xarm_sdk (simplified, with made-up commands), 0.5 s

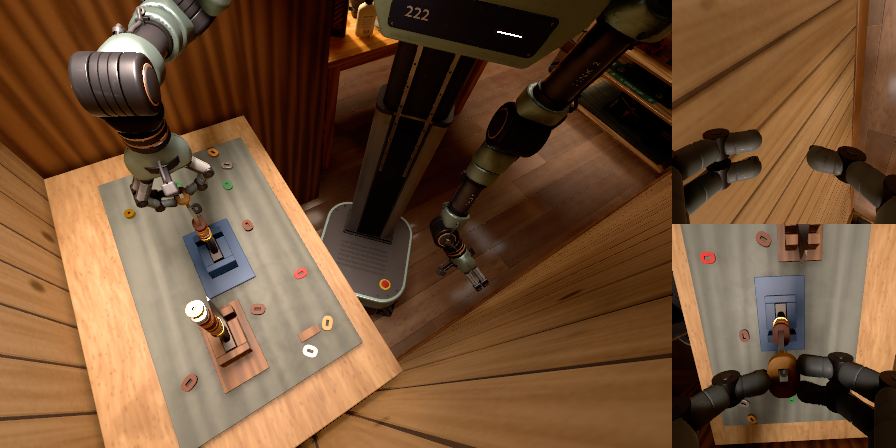R 393 -398 1048, 0 -2 -100, 71 -70 2, 18, tips 0 -19 129, 12 17 130, -12 17 131. L 201 331 633, 18 71 -69, -77 -33 -54, 33, tips 0 26 130, 12 -24 131, -12 -24 131. Base. Camera 646 -92 1547, -49 -4 -87, -24 97 9
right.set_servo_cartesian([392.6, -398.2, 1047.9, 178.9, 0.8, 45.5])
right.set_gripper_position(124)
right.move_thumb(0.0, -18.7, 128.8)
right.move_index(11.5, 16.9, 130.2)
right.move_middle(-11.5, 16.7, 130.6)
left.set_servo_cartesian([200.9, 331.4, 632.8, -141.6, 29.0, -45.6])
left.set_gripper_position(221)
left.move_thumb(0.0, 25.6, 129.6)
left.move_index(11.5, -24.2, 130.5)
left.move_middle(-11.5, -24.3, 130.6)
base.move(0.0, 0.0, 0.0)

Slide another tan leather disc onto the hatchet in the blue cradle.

right.set_servo_cartesian([393.2, -397.0, 1022.7, 178.7, 0.8, 45.5])
right.set_gripper_position(22)
right.move_thumb(0.0, -6.6, 121.8)
right.move_index(11.5, 4.5, 123.7)
right.move_middle(-11.5, 4.3, 124.0)
left.set_servo_cartesian([200.8, 331.4, 632.9, -141.6, 29.0, -45.5])
left.set_gripper_position(219)
left.move_thumb(0.0, 25.4, 129.1)
left.move_index(11.5, -23.8, 130.5)
left.move_middle(-11.5, -23.8, 130.6)
